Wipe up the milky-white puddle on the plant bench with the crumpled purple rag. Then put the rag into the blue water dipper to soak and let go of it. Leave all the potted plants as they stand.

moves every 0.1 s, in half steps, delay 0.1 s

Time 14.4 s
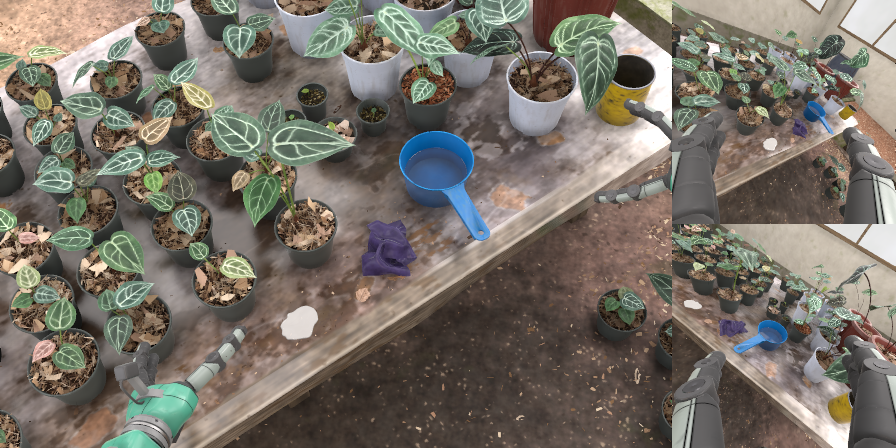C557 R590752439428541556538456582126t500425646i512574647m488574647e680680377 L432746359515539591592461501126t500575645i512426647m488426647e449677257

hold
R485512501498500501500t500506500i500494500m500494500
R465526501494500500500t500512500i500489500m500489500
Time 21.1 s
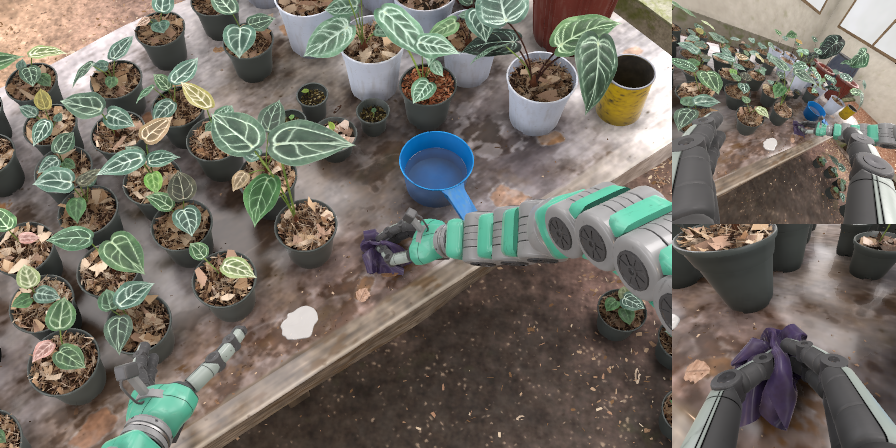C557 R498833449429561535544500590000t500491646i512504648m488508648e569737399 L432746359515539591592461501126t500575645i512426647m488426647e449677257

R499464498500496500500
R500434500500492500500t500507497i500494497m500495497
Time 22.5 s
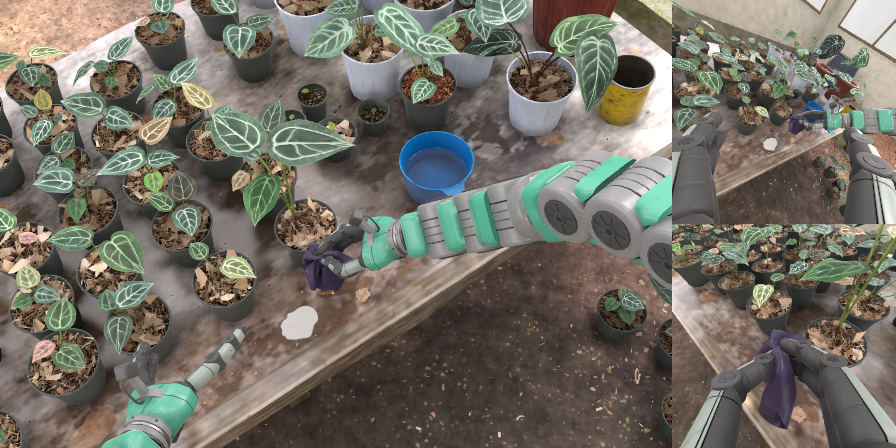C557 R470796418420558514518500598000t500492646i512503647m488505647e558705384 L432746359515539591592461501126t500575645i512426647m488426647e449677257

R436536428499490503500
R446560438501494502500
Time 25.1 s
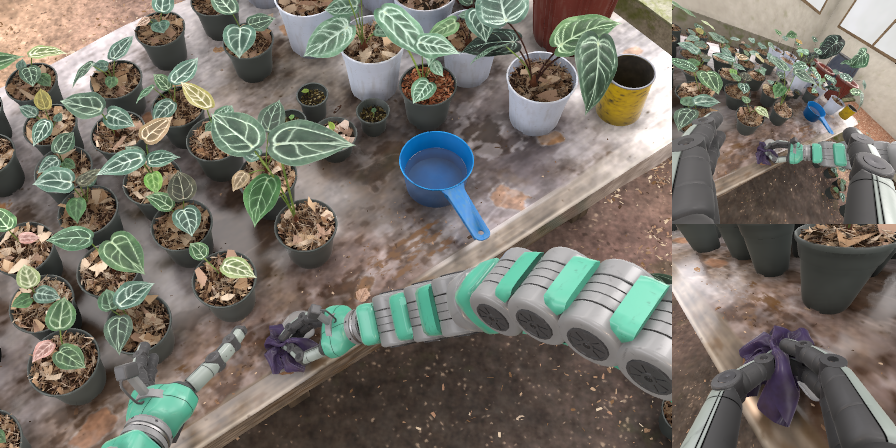C557 R454833399419557510513500599000t500492646i512503647m488504647e541740374 L432746359515539591592461501126t500575645i512426647m488426647e449677257

hold
hold
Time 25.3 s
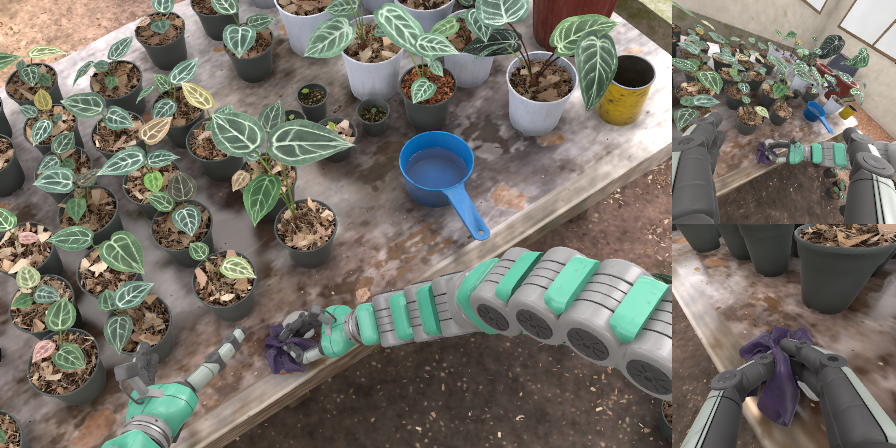C557 R454833399419557510513500599000t500492646i512503647m488504647e541740374 L432746359515539591592461501126t500575645i512426647m488426647e449677257

hold
hold
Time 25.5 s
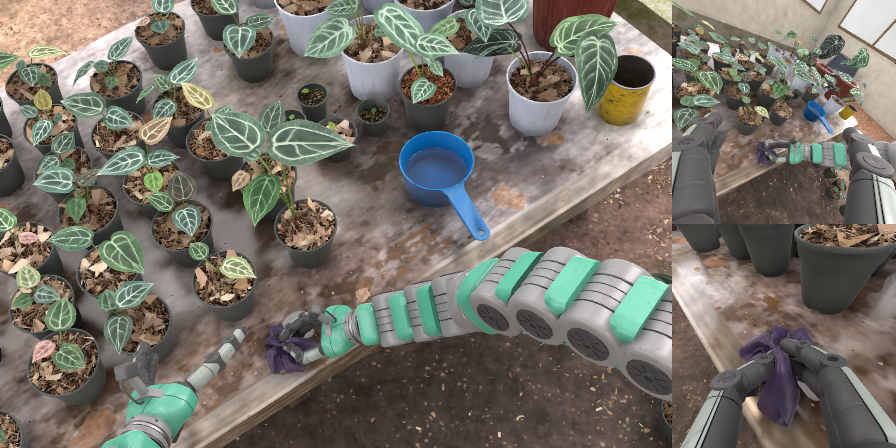C557 R454833399419557510513500599000t500492646i512503647m488504647e541740374 L432746359515539591592461501126t500575645i512426647m488426647e449677257

hold
hold
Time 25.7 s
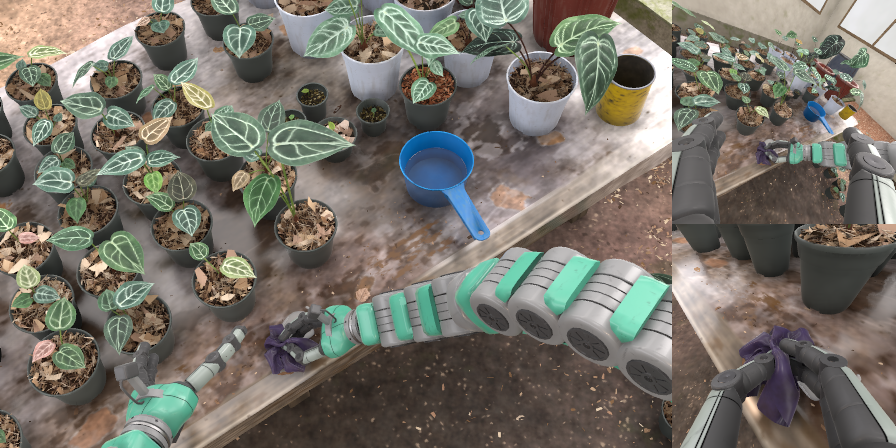C557 R454833399419557510513500599000t500492646i512503647m488504647e541740374 L432746359515539591592461501126t500575645i512426647m488426647e449677257

hold
hold
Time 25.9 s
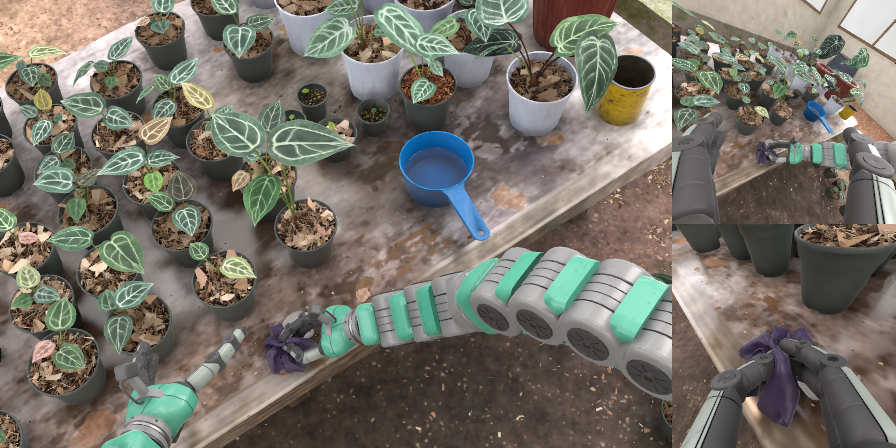C557 R454833399419557510513500599000t500492646i512503647m488504647e541740374 L432746359515539591592461501126t500575645i512426647m488426647e449677257

hold
hold
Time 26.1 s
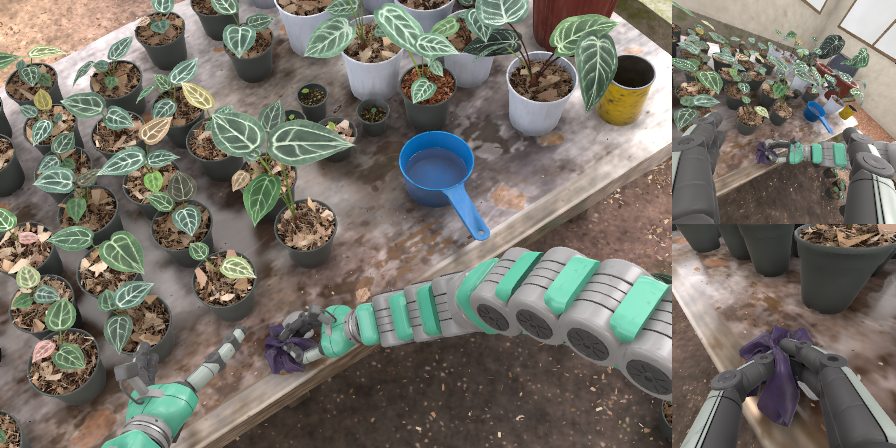C557 R454833399419557510513500599000t500492646i512503647m488504647e541740374 L432746359515539591592461501126t500575645i512426647m488426647e449677257

hold
hold
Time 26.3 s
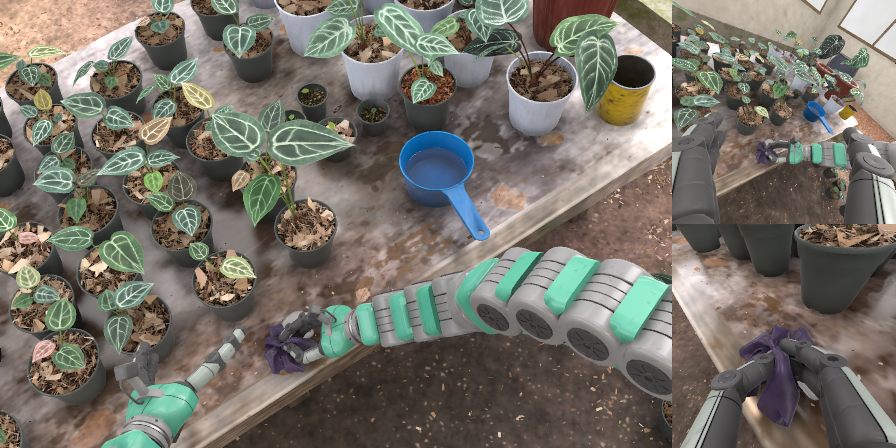C557 R454833399419557510513500599000t500492646i512503647m488504647e541740374 L432746359515539591592461501126t500575645i512426647m488426647e449677257

hold
hold
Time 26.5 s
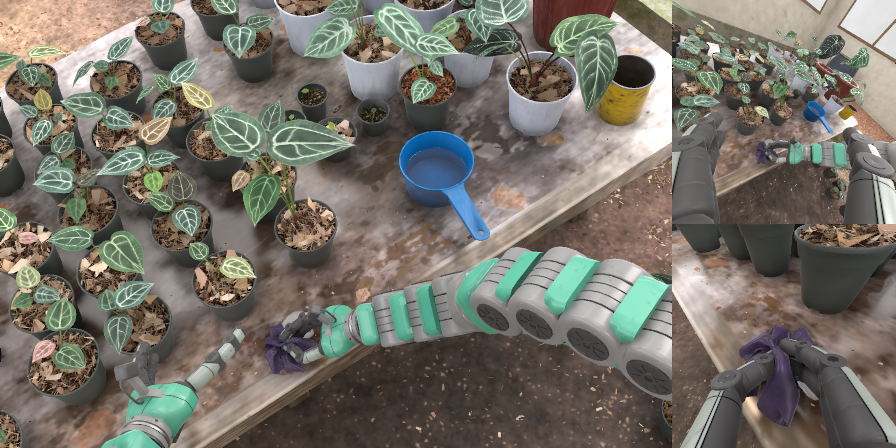C557 R454833399419557510513500599000t500492646i512503647m488504647e541740374 L432746359515539591592461501126t500575645i512426647m488426647e449677257

R507500508
R520502523
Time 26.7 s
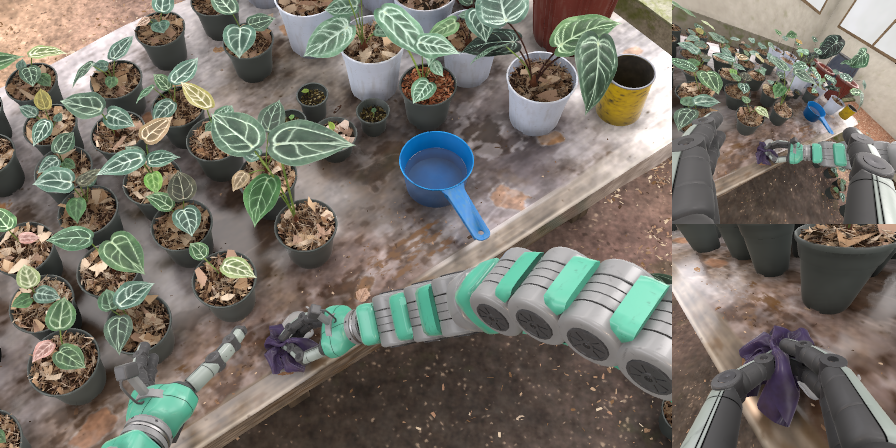C557 R454833399419557510512500599000t500492646i512503647m488504647e541740374 L432746359515539591592461501126t500575645i512426647m488426647e449677257

R536502539
R548502549
